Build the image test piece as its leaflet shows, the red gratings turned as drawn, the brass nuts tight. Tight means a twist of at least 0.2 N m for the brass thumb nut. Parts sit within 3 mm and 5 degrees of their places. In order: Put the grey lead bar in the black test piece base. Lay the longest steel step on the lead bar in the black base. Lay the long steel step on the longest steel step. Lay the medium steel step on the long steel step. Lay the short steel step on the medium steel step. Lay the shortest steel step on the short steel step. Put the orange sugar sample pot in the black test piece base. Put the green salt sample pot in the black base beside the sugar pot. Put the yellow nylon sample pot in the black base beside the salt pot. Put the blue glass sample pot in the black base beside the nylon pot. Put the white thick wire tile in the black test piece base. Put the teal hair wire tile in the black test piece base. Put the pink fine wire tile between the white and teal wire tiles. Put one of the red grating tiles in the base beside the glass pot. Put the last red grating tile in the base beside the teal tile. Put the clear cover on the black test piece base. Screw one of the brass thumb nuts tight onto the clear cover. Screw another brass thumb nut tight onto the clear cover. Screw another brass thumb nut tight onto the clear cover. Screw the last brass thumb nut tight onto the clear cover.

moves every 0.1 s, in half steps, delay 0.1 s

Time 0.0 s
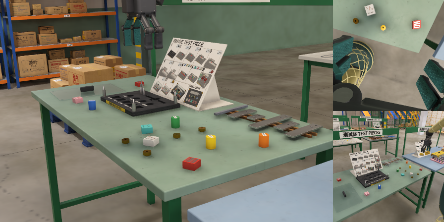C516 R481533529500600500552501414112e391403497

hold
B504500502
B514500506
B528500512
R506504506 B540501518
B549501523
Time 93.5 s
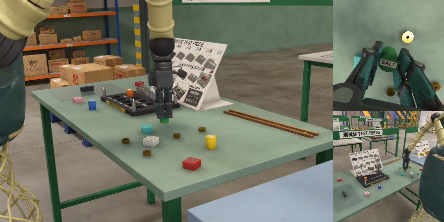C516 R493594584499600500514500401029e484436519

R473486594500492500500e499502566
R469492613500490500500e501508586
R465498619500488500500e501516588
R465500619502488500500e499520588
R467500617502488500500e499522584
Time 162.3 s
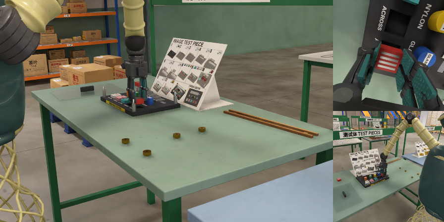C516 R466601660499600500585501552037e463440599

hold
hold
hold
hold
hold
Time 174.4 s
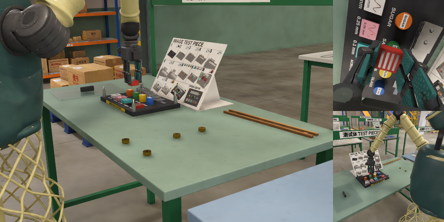C516 R458588694500600501585499553037e462431630

R500536392498502500500
R499556412
R498558452
R501544486
R500522498
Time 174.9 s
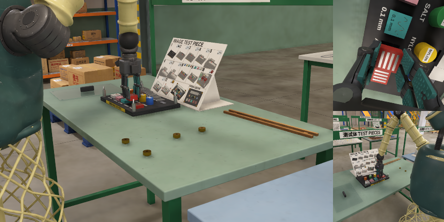C516 R458599673500600501585500552037e460429630

hold
R498500498
hold
hold
hold
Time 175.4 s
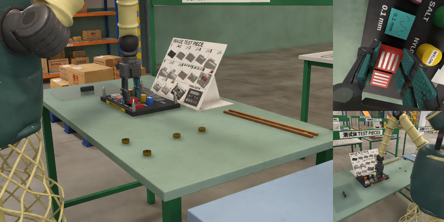C516 R458602672500600500585500552037e459431633

R500504502
R500508502500500502500
R500510502
R500508500
R498506500
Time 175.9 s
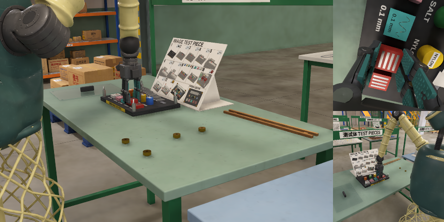C516 R458604673499600500585501552037e461433633

R498506500
R500512500
R500514500
R500508500
R500502500
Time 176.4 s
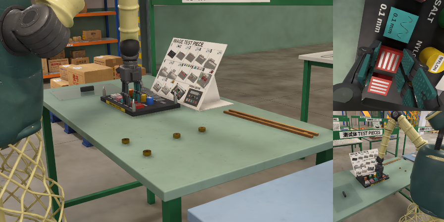C516 R458607673499600500585501552037e460435636

hold
hold
R500502500500500500514
R500502500500500500510
hold
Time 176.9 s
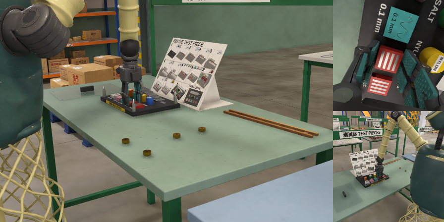C516 R458607673499600500585501552043e460435636

R498500500
hold
hold
R500482500
R496462504
R484440521500492500500
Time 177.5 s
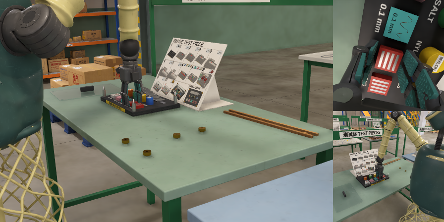C516 R458605673499600500585501552047e460434635

R467430543500482500493
R449446568500470500500
R435470591500462500500
R428488600500456500500e499528538
R426494600500452500500
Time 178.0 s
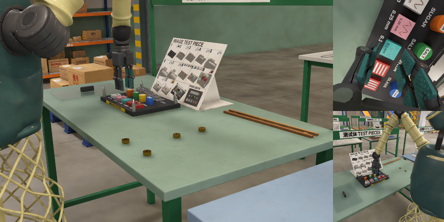C516 R448591687500600500573500569040e458429630

R427496596500450502500
R427496598500448502500
R427496598502446500500
R428496600502446500500
R427494596502446502500
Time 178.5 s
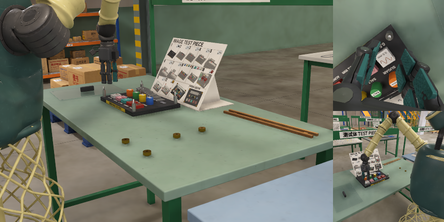C516 R428590714500600499532501595040e457440644

R429494596502446502500
R429496596502448500500
R427498598502452500500
R425498598502454502500e472568556
R429504596502458502500e466572555
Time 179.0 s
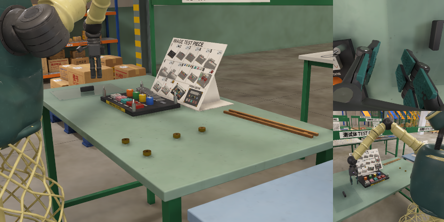C516 R408588741500600499482501598040e452456659

R436526585502464500500e458576555
R446544572502470500500
R467548543502484500500
R489540513
R500522500
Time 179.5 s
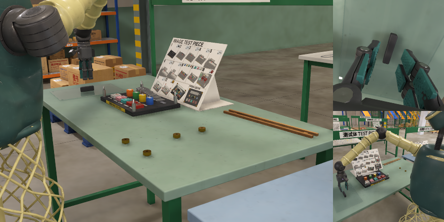C516 R393595762500600499453501588040e442476673

R502506498
R500502500
hold
hold
hold
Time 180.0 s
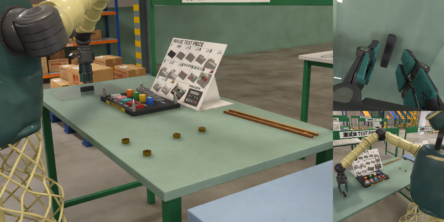C516 R393598762500600500454500589040e442477673

R502508498
R502522498500498500500
R500538498
R500546498
R500540498
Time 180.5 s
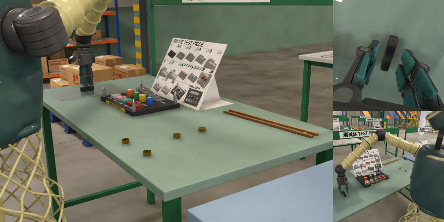C516 R393603762500600500453500588040e442480674

R498528500
R498512500
hold
hold
R500500500502500500460
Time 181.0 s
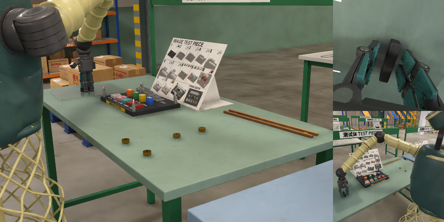C516 R393610762500600500453500588040e441484676

hold
hold
R500498500
hold
hold
